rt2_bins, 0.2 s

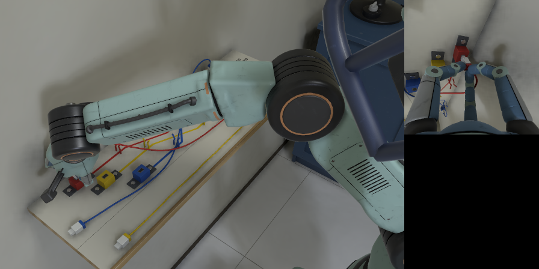R 610 218 65, 50 -24 -83, 81 -20 55, 7, tips 0 -22 147, 8 -3 139, -3 -3 141. Base. Camera 65 558 728, 39 -60 -70, -84 -55 0

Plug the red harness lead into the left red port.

0 128 129 124 126 128 141 233 128 128 128 127 127 127 129 127 127 128 128 128
